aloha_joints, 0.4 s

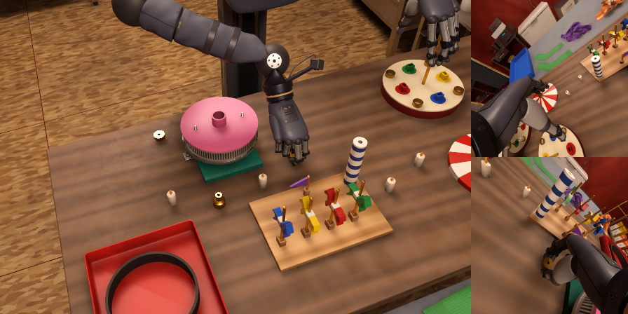R joints 103 39 -116 101 59 -57 77, 608 -163 16, 0 0 -100, 100 -1 0, 18, tips 16 29 124, 24 62 125, 6 63 125, -10 40 62, -21 39 56. L joints 97 26 -67 88 63 -97 54, 613 99 248, 0 0 -100, -100 0 0, 96, tips 15 12 123, 21 -106 124, 4 -106 125, -13 -107 122, -28 -104 102. Torso joints 619. Base. Camera 1233 -533 833, -61 22 -76, 36 93 -2
[1.690, 0.458, -1.164, 1.533, 1.096, -1.693, 0.948, 1.00, 0.015, 0.012, 0.123, 0.021, -0.106, 0.124, 0.004, -0.106, 0.125, -0.013, -0.107, 0.122, -0.028, -0.104, 0.102, 1.793, 0.677, -2.018, 1.758, 1.029, -0.988, 1.337, 0.19, 0.016, 0.029, 0.124, 0.024, 0.062, 0.125, 0.006, 0.063, 0.125, -0.010, 0.040, 0.062, -0.021, 0.039, 0.056, 0.619, 0.000, 0.000, 0.000]

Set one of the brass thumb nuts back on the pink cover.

[1.690, 0.458, -1.164, 1.533, 1.096, -1.693, 0.949, 1.00, 0.015, 0.012, 0.123, 0.021, -0.106, 0.124, 0.004, -0.106, 0.125, -0.013, -0.107, 0.122, -0.028, -0.104, 0.102, 1.798, 0.678, -2.016, 1.759, 1.035, -0.991, 1.333, 0.03, 0.017, 0.048, 0.118, 0.022, 0.053, 0.122, 0.006, 0.053, 0.121, -0.010, 0.041, 0.057, -0.021, 0.040, 0.053, 0.619, 0.000, 0.000, 0.000]
